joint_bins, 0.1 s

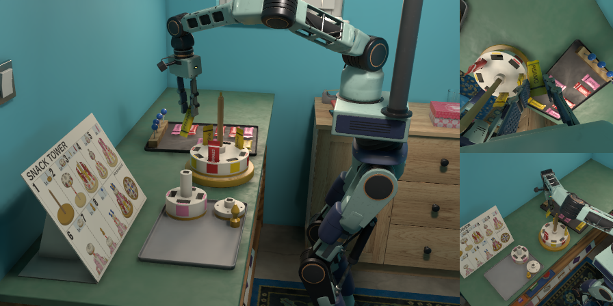R joints -49 64 -68 83 53 74 95, 576 82 959, -5 -11 -99, 89 -46 0, 35. Torso joints 397. Base. Camera 26 1716 1518, 22 -90 -39, -97 -25 2

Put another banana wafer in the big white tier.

123 137 126 108 118 150 159 58 128 128 128 128
